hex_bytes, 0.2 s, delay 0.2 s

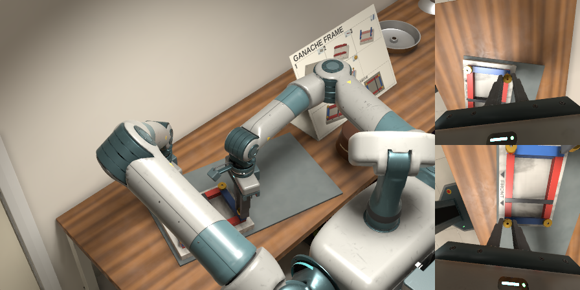R 24 1334 1071, -1 100 0, -36 0 93, 24. L -191 1322 1098, 0 100 0, -68 -1 73, 24. Base. Camera 1413, -2 71 70, 100 3 0

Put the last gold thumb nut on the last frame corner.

804800801800800800FFF7FA7FD817800800800FFC800800800
